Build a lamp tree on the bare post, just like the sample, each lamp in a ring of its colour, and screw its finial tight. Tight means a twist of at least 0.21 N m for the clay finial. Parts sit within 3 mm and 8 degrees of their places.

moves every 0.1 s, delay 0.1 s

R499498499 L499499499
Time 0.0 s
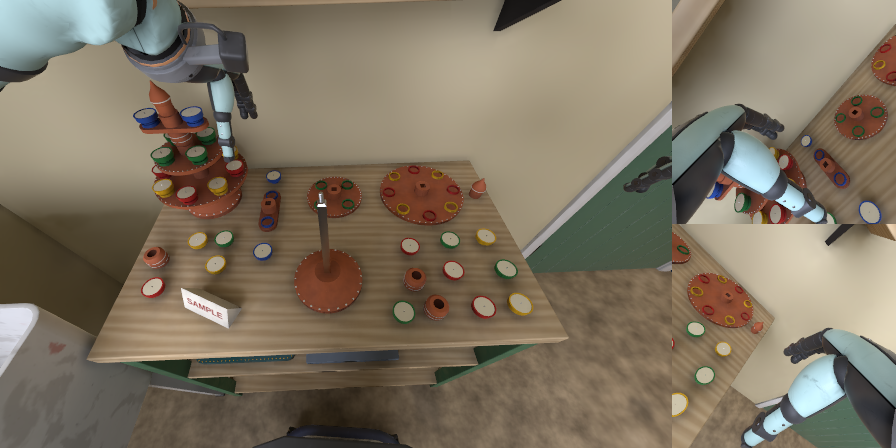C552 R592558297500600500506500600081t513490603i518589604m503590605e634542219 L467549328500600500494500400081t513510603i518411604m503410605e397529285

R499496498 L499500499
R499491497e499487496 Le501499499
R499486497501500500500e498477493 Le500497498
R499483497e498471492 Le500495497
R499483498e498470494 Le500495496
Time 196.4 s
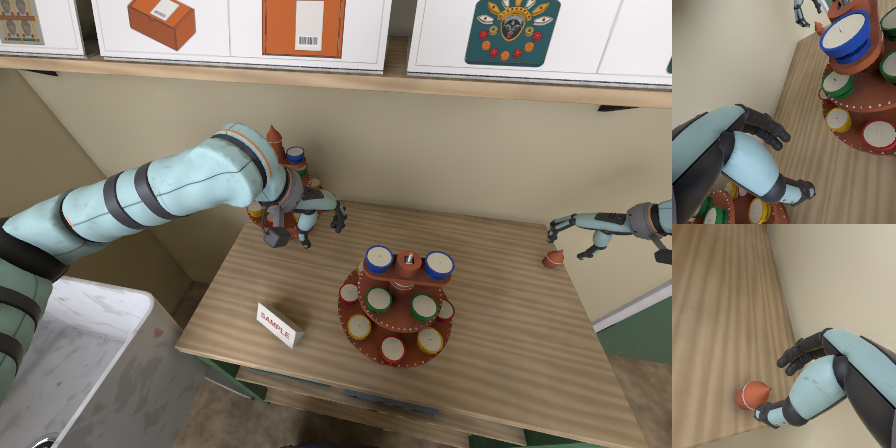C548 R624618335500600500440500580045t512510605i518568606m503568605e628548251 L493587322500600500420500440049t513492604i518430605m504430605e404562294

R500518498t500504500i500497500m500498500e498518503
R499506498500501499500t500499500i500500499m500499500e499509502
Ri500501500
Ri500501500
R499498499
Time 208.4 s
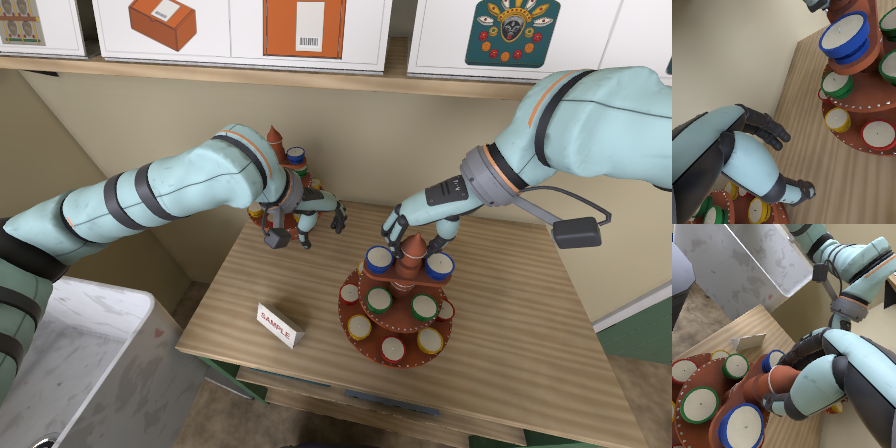C548 R524571301501600500403501524021t512522604i518556605m504556605e614534271 L493587322500600500420500440049t513492604i518430605m504430605e404562294

R499499499500551500500t503511497
R500498499501551500500
R500498499501551500500
R499498499501551500500
R499498499501551499500
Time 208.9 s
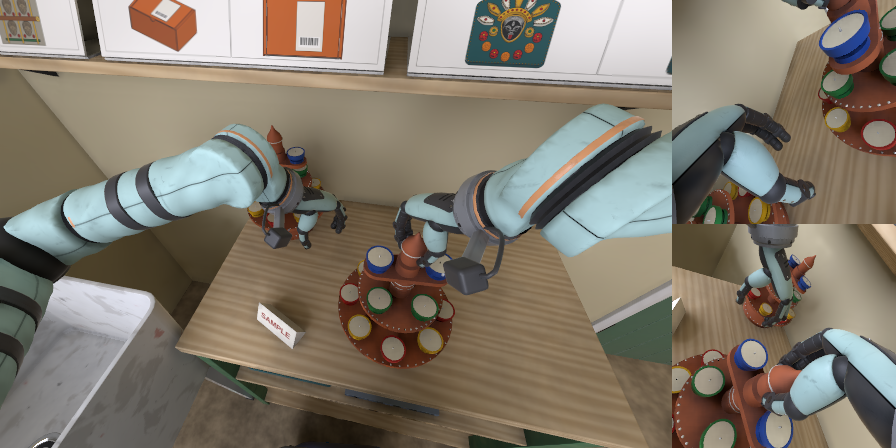C548 R524571301499600499465501594021t512523604i517556605m504556605e609520271 L493587322500600500420500440049t513492604i518430605m504430605e404562294

R499498499501551499500
R500498499501548499500
R500498499501530498500
R500498499500511498500
R501498499500502499500
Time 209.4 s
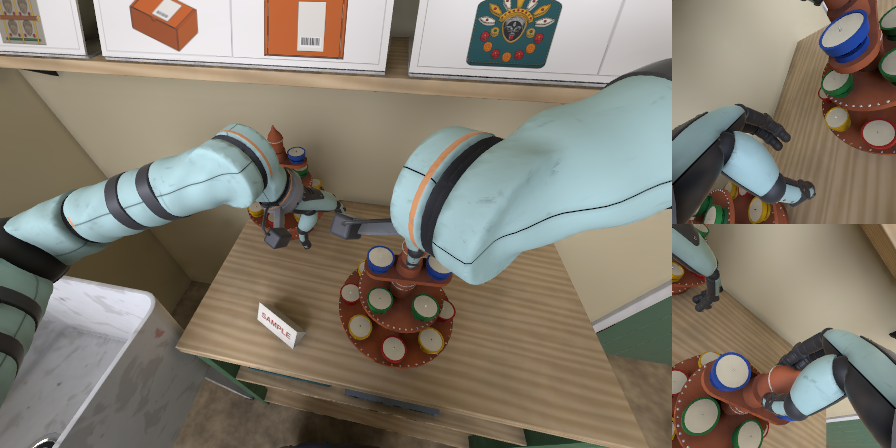C548 R525571301500600500538500592021t512523604i517556605m504556605e586501276 L493587322500600500420500440049t513492604i518430605m504430605e404562294

hold
R500498499500501499500t502508498i500493498
R500498499500507500500t500503500i500498500m500499500
R500498499500512500500t499500500i500501500m500501500
R500498499500511500500t500499500i500502500m500502500
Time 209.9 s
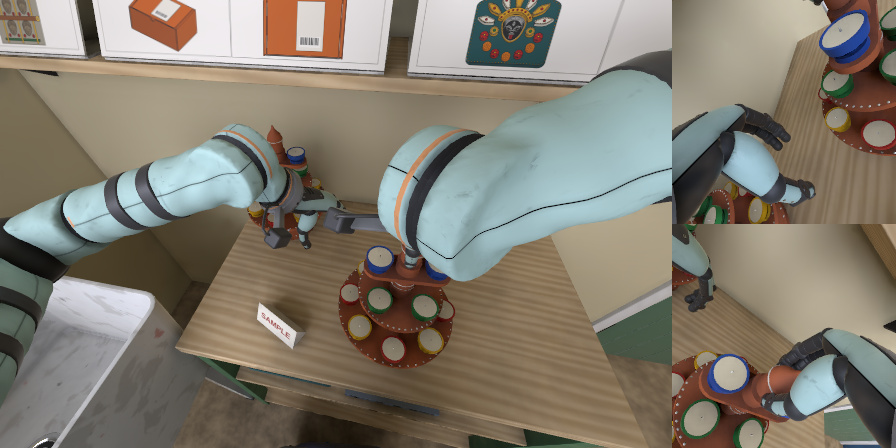C548 R524571301500600500545500589022t512521604i518557606m504556605e583499275 L493587322500600500420500440049t513492604i518430605m504430605e404562294

Rt500499500i500502500m500503500
R500499499500484500500t501498500i500502500m500503500
R501499499500462500500t501497500i500503500m500503500
R502499499500453500500i500503500
R502499499500451500500
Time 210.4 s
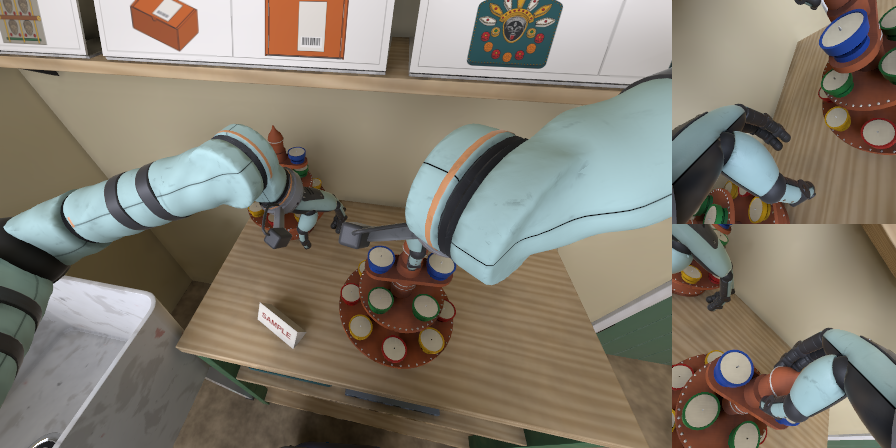C548 R524571301500600500526500596028t512519604i518560606m504560605e589503276 L493587322500600500420500440049t513492604i518430605m504430605e404562294

R501499499500451501500m500501500
R500499499500451501500
R500499499501450501500
R500498500501451501500
R500498500500451501500
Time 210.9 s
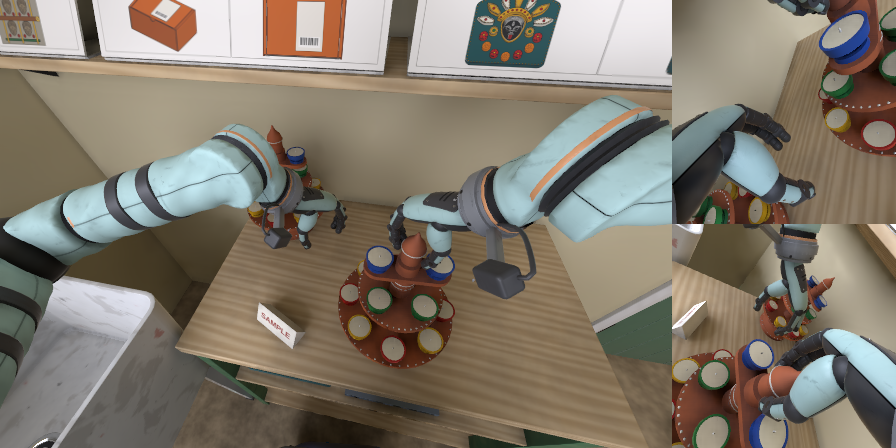C548 R524571301501600500431501573031t512518604i518562606m504561605e612523269 L493587322500600500420500440049t513492604i518430605m504430605e404562294

R500499500500451501500
R500499500500451501500
R499499499499451500500
R499498499499450500500
R499498499500454501500
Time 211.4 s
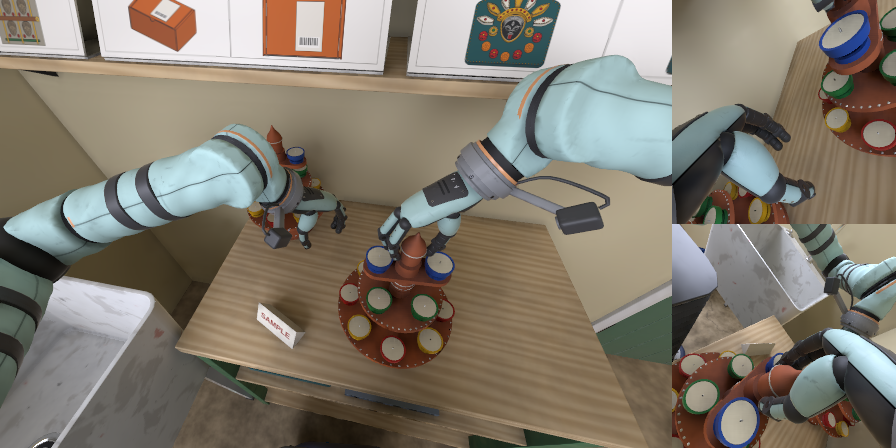C548 R524571301501600500401501488031t512518604i518562606m504561605e612535273 L493587322500600500420500440049t513492604i518430605m504430605e404562294

R498498499500472501500
R499499498499490500500
hold
hold
Rt500503500i500496499m500498500
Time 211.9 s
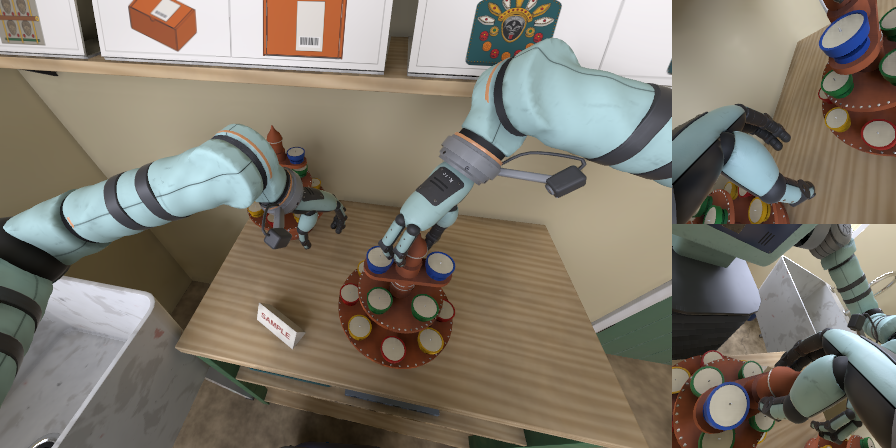C548 R524571301499600500411499455031t512518604i518562606m504561605e606539279 L493587322500600500420500440049t513492604i518430605m504430605e404562294

Rt500505500i500494499m500496500
Ri500495500m500496500
Rt500504500i500496500m500496500
Rt500499500i500501500m500496500
Rt500502500i500499500m500501500
Rt501507498i500496499m500500499
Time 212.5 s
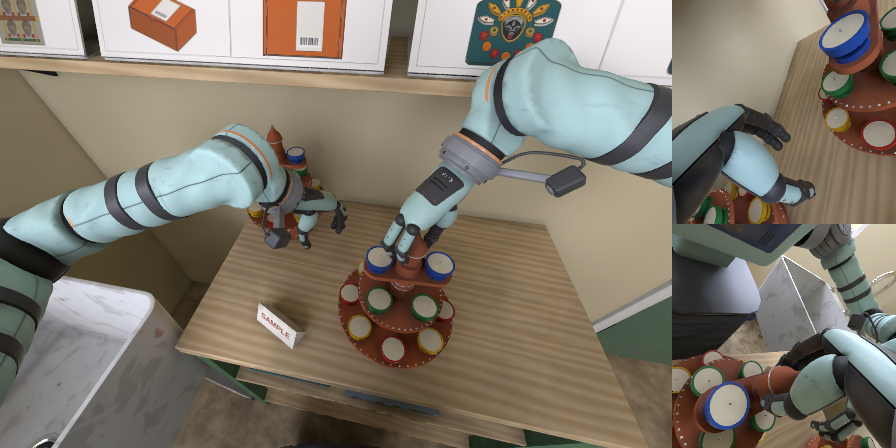C548 R524571301500600499411499455024t512520605i518557605m504556605e606539280 L493587322500600500420500440049t513492604i518430605m504430605e404562294

Rt501512497i500493498m500498499
R500499499501501500500
R499498499501505500500i499493499
R499498499500512500500
R500498499500528500500i499493498
R500499499500543499500t502511497i500492497
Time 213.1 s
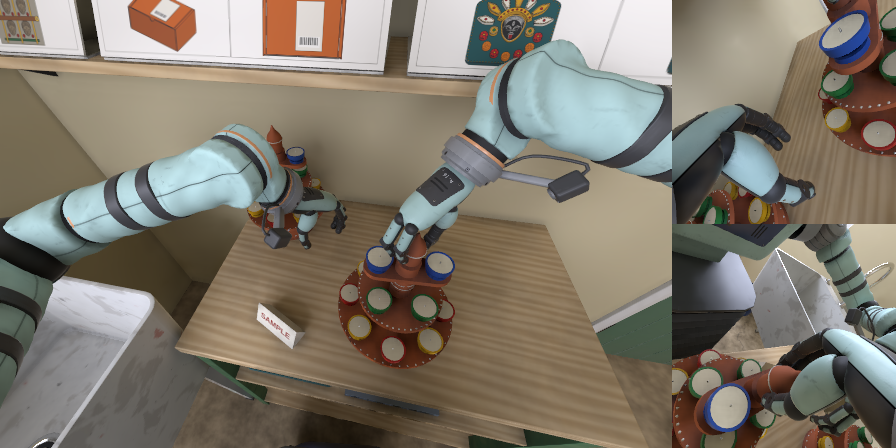C548 R524571301500600500407500463021t512522604i518556605m504555604e608539278 L493587322500600500420500440049t513492604i518430605m504430605e404562294

R500499498500550500500
R500498499501551500500i499492498m500498499
R500498499501551500500
R500498498500551501500
R500498498500551501500
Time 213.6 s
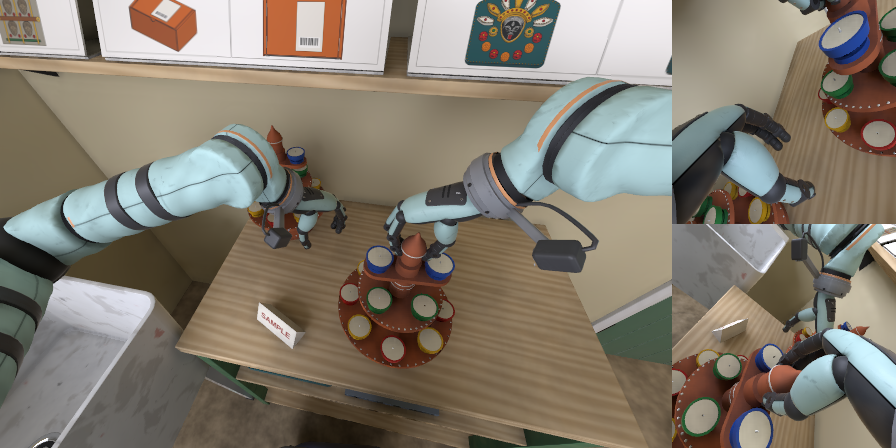C548 R524571301501600500414501551020t512523604i518556605m503556604e614528268 L493587322500600500420500440049t513492604i518430605m504430605e404562294

R500498499501551500500
R499498499501551499500
R499498498501551499500
R500498498500552499500
R500498499500548499500
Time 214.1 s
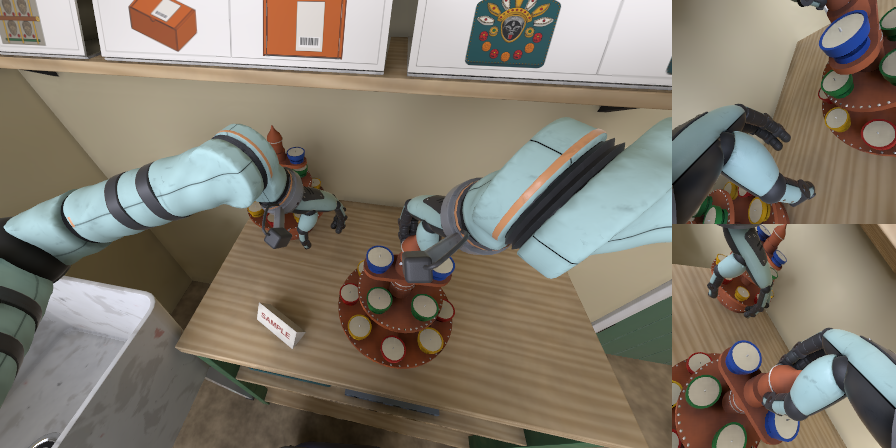C548 R524571301499600499493500600020t512523604i518557605m503556604e600512274 L493587322500600500420500440049t513492604i518430605m504430605e404562294

R500498499501530498500
hold
R501498498
hold
hold
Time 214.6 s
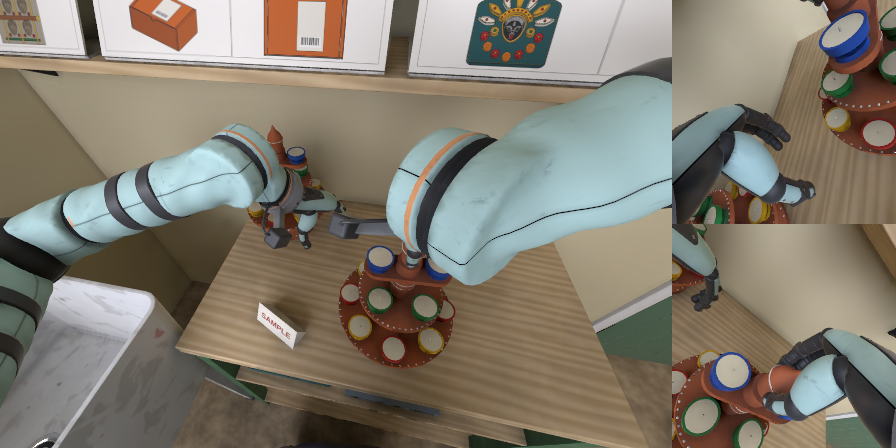C548 R524571301500600500539500592020t512523604i518556605m503556604e585500275 L493587322500600500420500440049t513492604i518430605m504430605e404562294

hold
R501498499500507500500t501505499i500495499m500499500
R501498499500513500500t500499500i500499500m500499500
R500498498500512500500i500501500m500501500
R500498498500505500500t500499500i500502500m500502500
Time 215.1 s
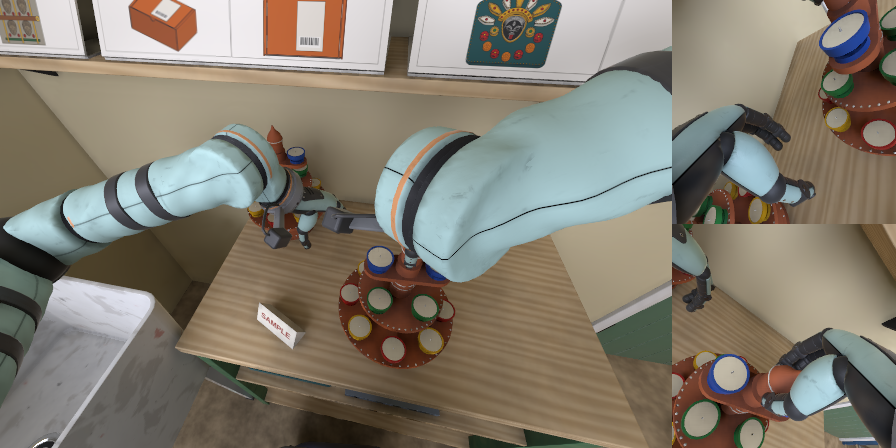C548 R524571301500600500547500588022t512522604i518557605m503556605e582498275 L493587322500600500420500440049t513492604i518430605m504430605e404562294

R500498499500484500500t500498500i500502500m500503500
R501499499500462500500t500497500i500503500m500503500
R502499499500453500500m500503500
R502499499500451501500
R501499499500451501500m500501500
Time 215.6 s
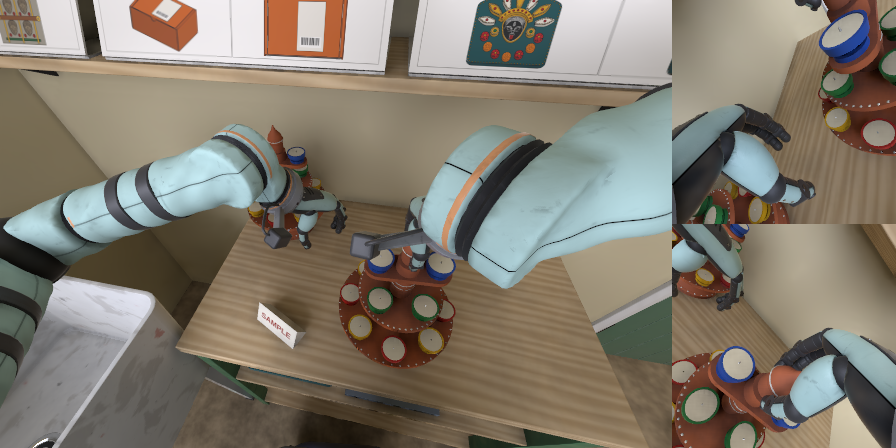C548 R524571301501600500508500600029t512519604i518561605m503560605e595507275 L493587322500600500420500440049t513492604i518430605m504430605e404562294

R501499499500451500500t501499500
R500499499500451500500
R500498500500451501500
R500498500500451501500t500499501
R499499500500451501500
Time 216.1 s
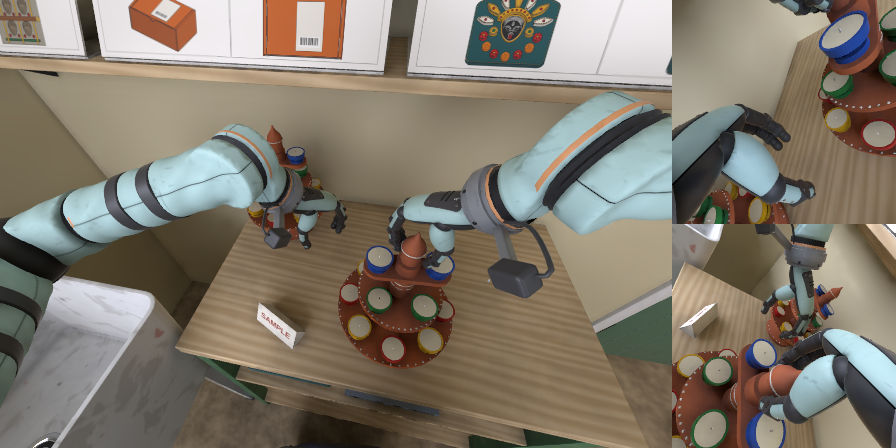C548 R525571301501600500424501565030t513518604i518561605m503561605e614526268 L493587322500600500420500440049t513492604i518430605m504430605e404562294

R499499500499451501500m500501501
R498499500499451501500
R498499499499451501500
R498498499499454501500
R499498499500472500500
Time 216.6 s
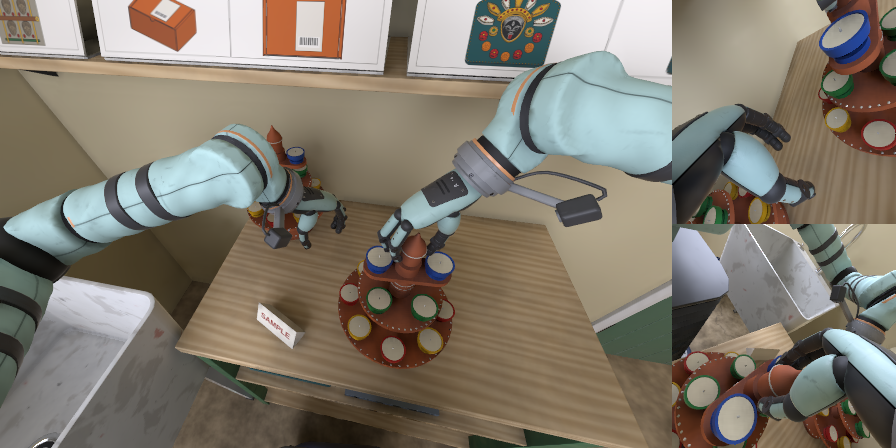C548 R524571301500600501401500488032t513517605i518561605m503562606e610537276 L493587322500600500420500440049t513492604i518430605m504430605e404562294

R499499498500490500500
hold
hold
Rt500504500i500497500m500496500
Rt500507500i500494500m500494500
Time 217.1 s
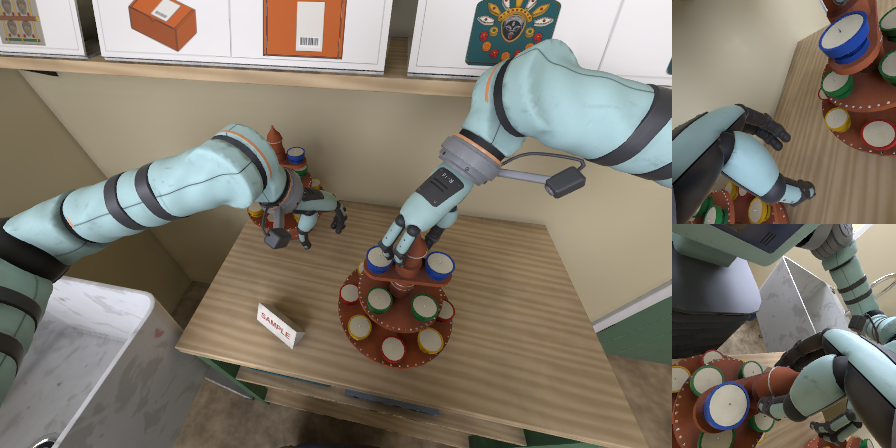C548 R524571301499600500411499454032t513517605i518561605m503562606e606539280 L493587322500600500420500440049t513492604i518430605m504430605e404562294

Rm500494500
Rt500503500i500494500m500494500
Rt500505498i500498499m500499499
Rt501510497i499495498m500499498
R500499499500501500500t501514496i499493497m500498498
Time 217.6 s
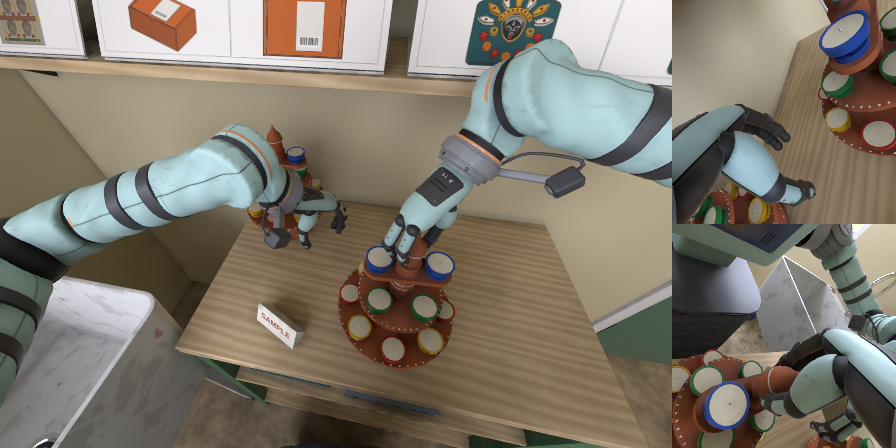C548 R524571301499600500411499454022t513521605i518556606m503555605e606539280 L493587322500600500420500440049t513492604i518430605m504430605e404562294

R500498499500505500500
R499498498500512499500i500492498
R499498498500528499500m500497499
R500498499500544500500
R500498499501550500500t503512497
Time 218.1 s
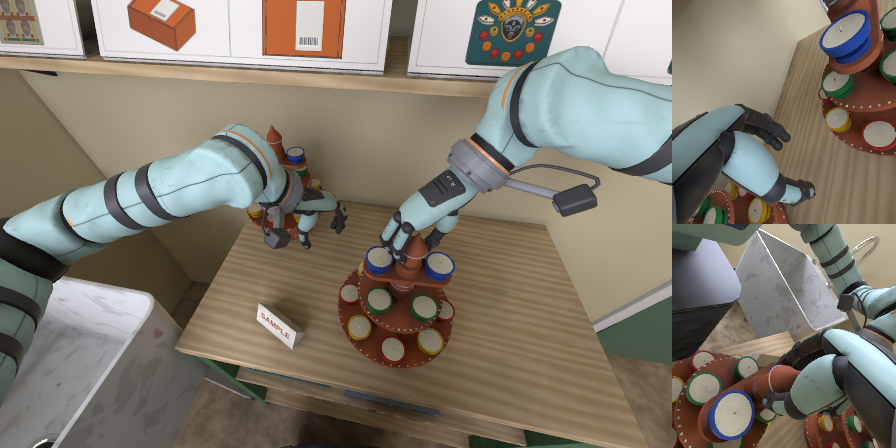C548 R524571301501600500401501485020t511523604i518556605m503555604e610538276 L493587322500600500420500440049t513492604i518430605m504430605e404562294

R500498499501550500500
R500498499500550501500
R500498499500551501500
R500498498501551500500
R499498498501551499500
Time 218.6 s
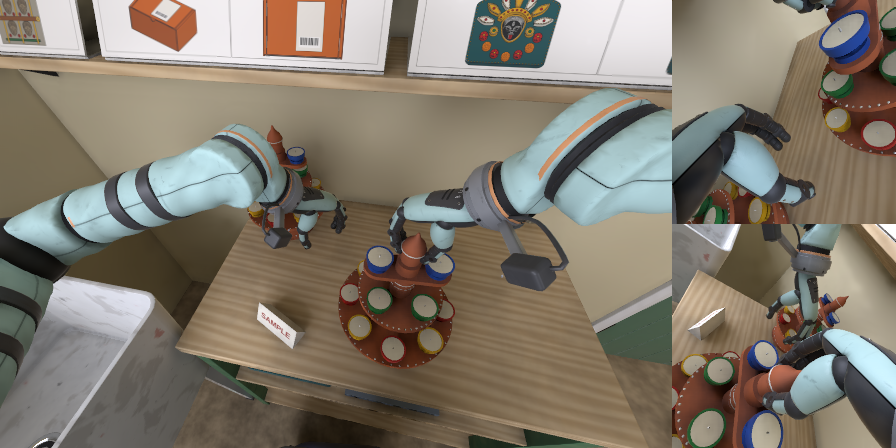C548 R524571301500600499431501573020t512524604i518556605m503555604e614526268 L493587322500600500420500440049t513492604i518430605m504430605e404562294

R499498499501552499500
R499498499501552499500
R499498499501551499500
R500498499501548499500
R501497499501530499500
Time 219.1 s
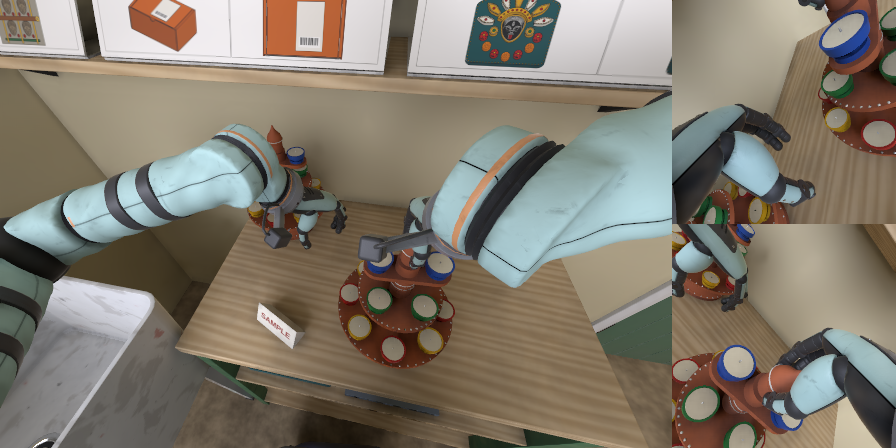C548 R524571301499600499521501598020t512524604i518556605m503555604e594507275 L493587322500600500420500440049t513492604i518430605m504430605e404562294

hold
R501498499500502499500
Rt504512497i499491498m501498500
hold
R500498499500501499500t503509498i499493498
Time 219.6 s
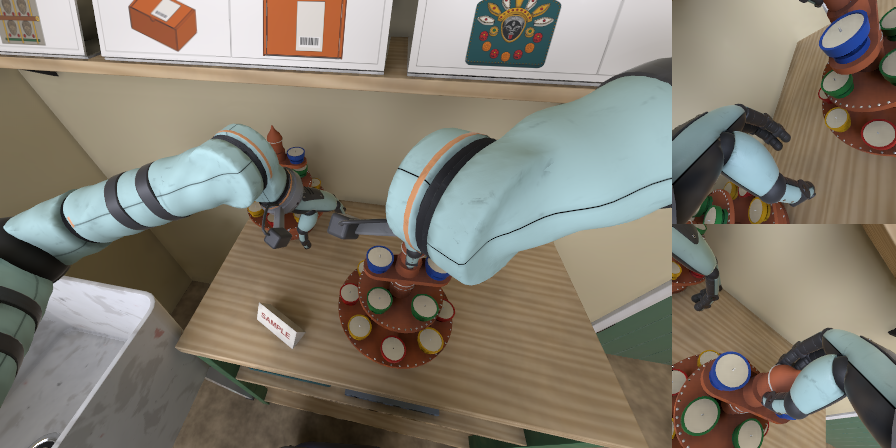C548 R524571301500600500539500592020t512523604i518556605m503555605e585500276 L493587322500600500420500440049t513492604i518430605m504430605e404562294

R500498499500506500500t501503499i500498499m500499499
R500498499500512500500t499500500i500501500m499500500
R500498499500512500500t500499500i500501500m499501500
R500498499500505500500t500499500i500502500m500502500
R500498499500483500500t501498500i500503500m500503500
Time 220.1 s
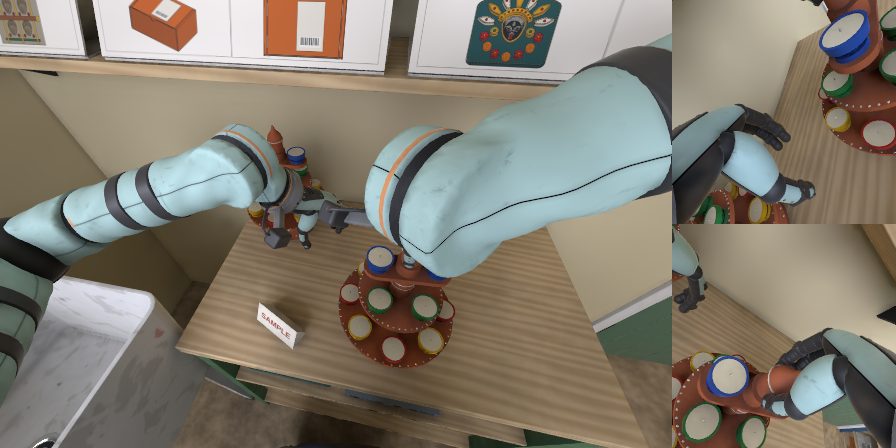C548 R524571301500600500551500586023t511521605i518558605m503556605e581497275 L493587322500600500420500440049t513492604i518430605m504430605e404562294

R501499499500462500500t501496500i500504500m500504500
R502499499500453500500i500502500m500504500
R502499499500452501500
R501499499500451501500m500501500
R500499499500451500500
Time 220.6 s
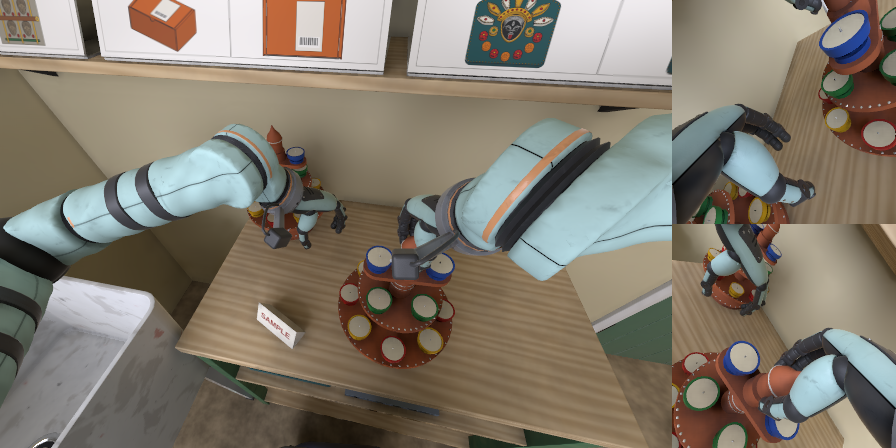C548 R524571301500600499480501598031t512518605i518561605m503561605e600512274 L493587322500600500420500440049t513492604i518430605m504430605e404562294

R500499499500451501500i499500500
R500499499500451501500
R500498500500451501500
R499498500500451501500
R499499500499451501500
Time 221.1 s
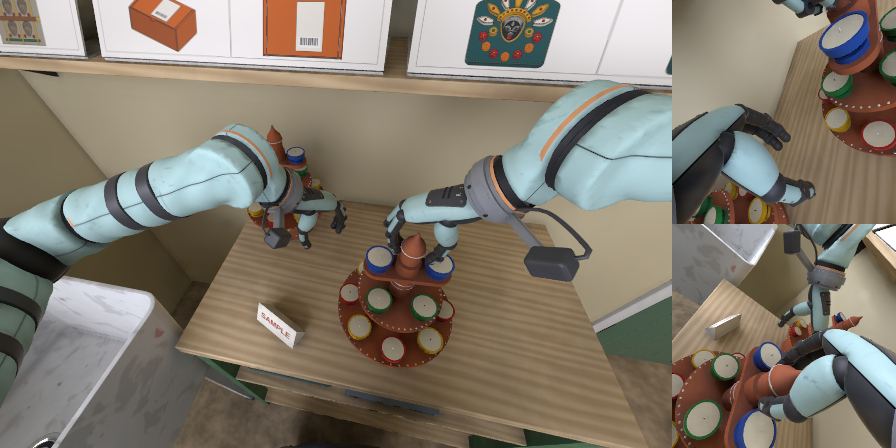C548 R525571301501600500409501542031t512517605i518561605m503561605e614528268 L493587322500600500420500440049t513492604i518430605m504430605e404562294

R499499499499451501500m501501500
R498499499499451501500
R498498499499454501500
R499498498500471500500
R499499498500490500500
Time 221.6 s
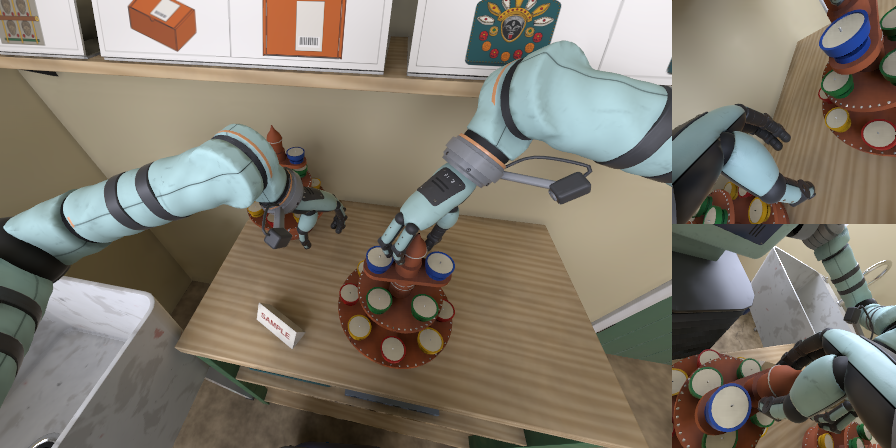C548 R524571301499600500409499457032t512517605i518561605m504562605e608539278 L493587322500600500420500440049t513492604i518430605m504430605e404562294

hold
hold
Rt500503500i500497500m500497500
Rt500505500i500495500m500495500
Rt500505500i500495500
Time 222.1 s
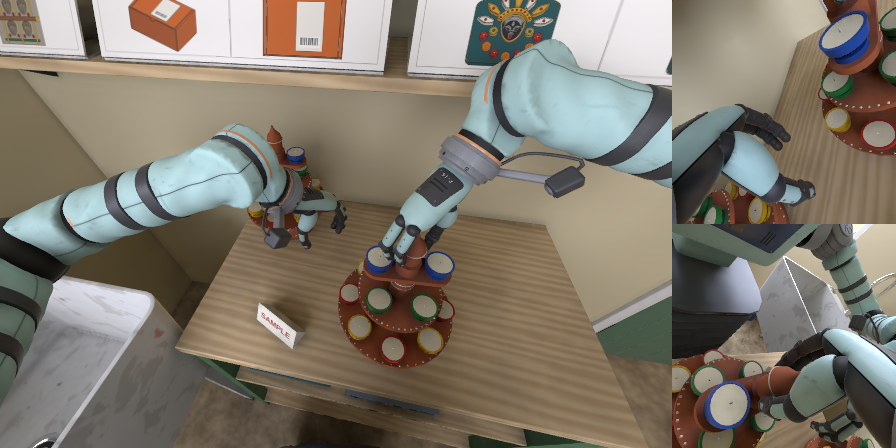C548 R524571301499600500411499454029t512519605i517560605m504561605e606539280 L493587322500600500420500440049t513492604i518430605m504430605e404562294

Rt500505500i500495500m500495500
Rt500499500i501500500m500495500
Rt500504499i500497499m499500500
Rt501509497i500494498m500500499
Rt501510498
R500498499500501500500t501507498i500496499
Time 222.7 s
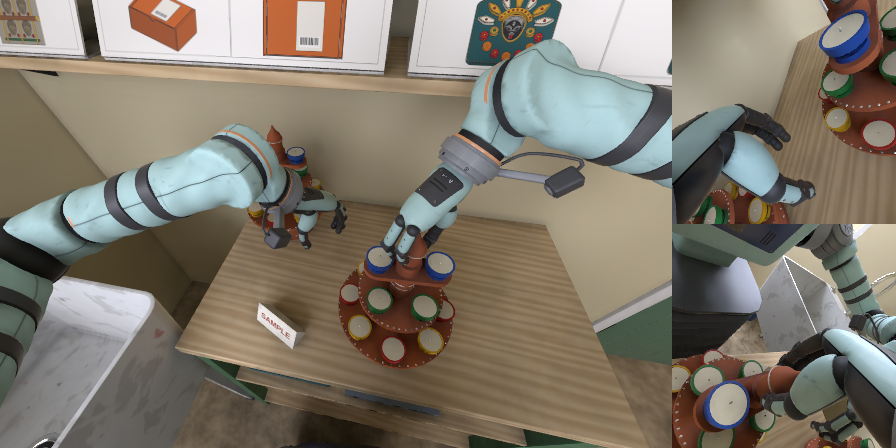C548 R524571301499600500411500454022t513522604i518556605m504556605e606539280 L493587322500600500420500440049t513492604i518430605m504430605e404562294

R500498498500505500500
R500498498500512499500t501507499i499494499m500499500
R500498498500528499500
R500498499500543500500t502508499m500498500
R500498498501550500500t502509497i500494498e518480476
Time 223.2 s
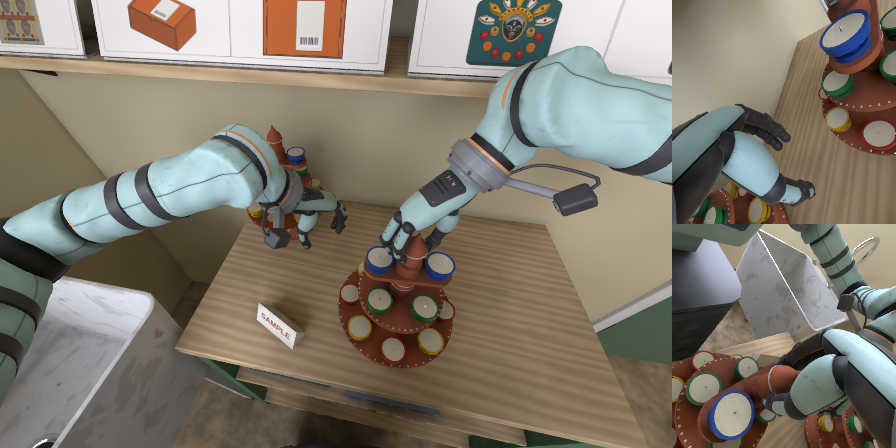C548 R524571301501600500401501484021t512522604i518556605m504556605e610538276 L493587322500600500420500440049t513492604i518430605m504430605e404562293

R500498498501551500500t503510497i500492498m500498499
R500499499501551501500t503511497m500497499
R500498498500551501500i499491498
R499498498500551500500
R499498499501551500500t504510498
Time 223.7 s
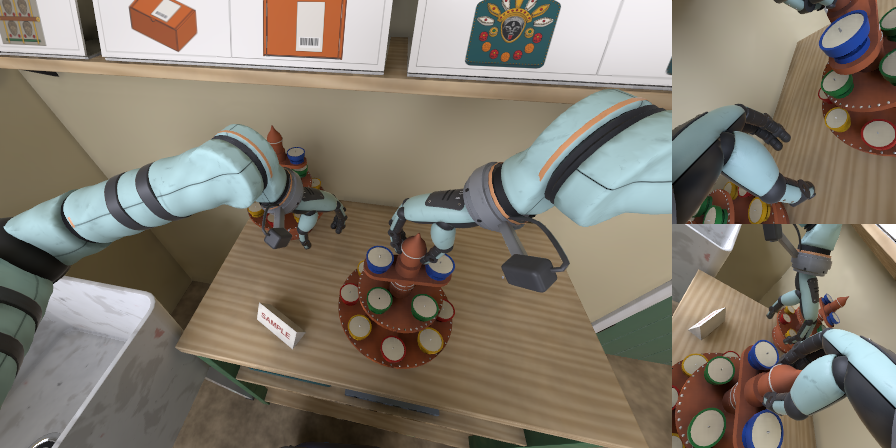C548 R524571301500600499431501573020t512524604i518557605m504556605e614525268 L493587322500600500420500440049t513492604i518430605m504430605e404562294

R499498498501551500500
R499498498501552499500
R499498499500552499500
R499498499501548499500
R500498499501530498500
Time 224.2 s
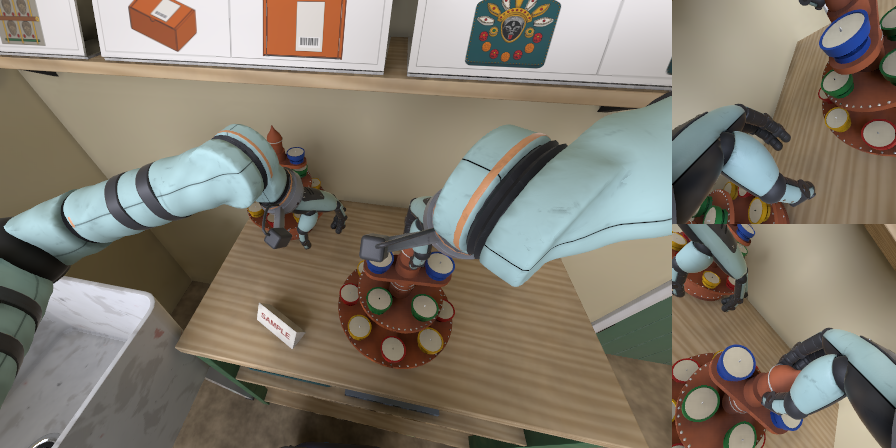C548 R524571301499600499521501598020t512523604i518556605m504555605e594507275 L493587322500600500420500440049t513492604i518430605m504430605e404562294

hold
R500498499
hold
R500498499500502500500t502508498i500493498m500499499
R500498499500507500500t501503500i500498500m500499500
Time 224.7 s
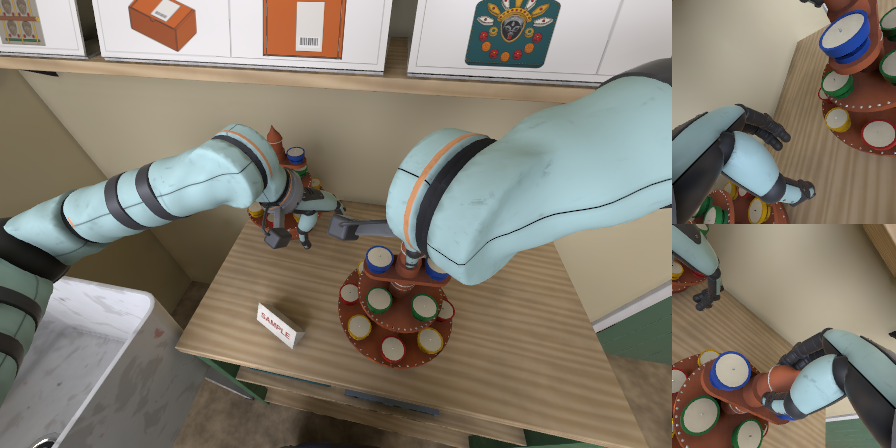C548 R524571301500600500538500593020t513523604i518556605m504555605e585500276 L493587322500600500420500440049t513492604i518430605m504430605e404562294

R500498499500512500500t500499500i500501500m500501500
R499498499500512500500t500499500i500502500m500502500
R500498498500505499500t500499500i500502500m500502500
R500498498500483500500t501498500i500502500m500503500
R500499499500462500500t500496500i500504500m500504500
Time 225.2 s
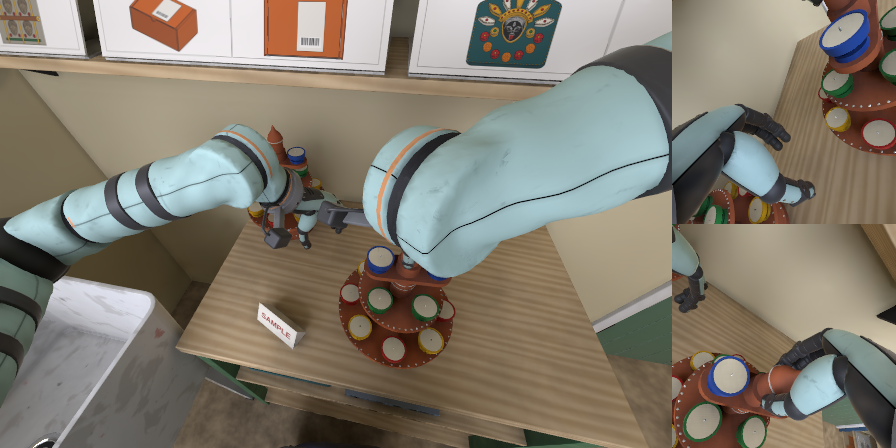C548 R524571301500600500547500588025t512521605i518559606m503558605e580497275 L493587322500600500420500440049t513492604i518430605m504430605e404562294

R502499499500453500500
R502499499500451501500
R501499499500451501500t500499500
R501499499500451501500i500499500
R500499499500451501500
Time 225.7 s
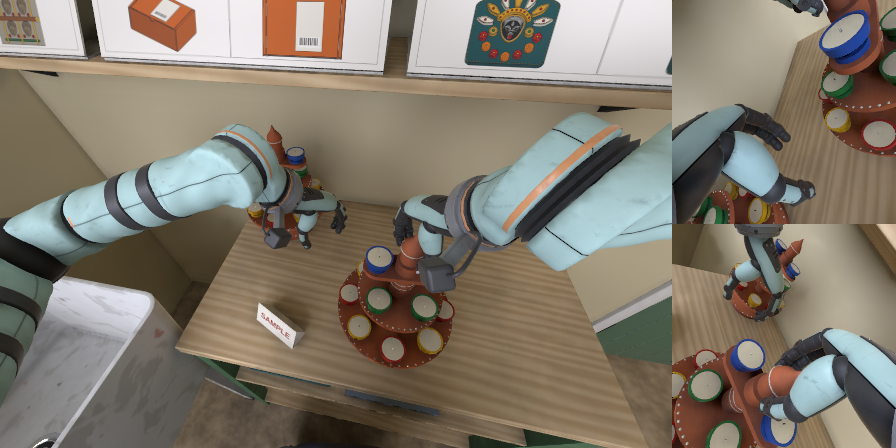C548 R524571301501600499461501592032t512517605i518562606m503561605e605516272 L493587322500600500420500440049t513492604i518430605m504430605e404562294

R500499500500451501500
R500499500500452501500t501500500
R499498500500452501500
R499498500500451501500
R499499499499451501500
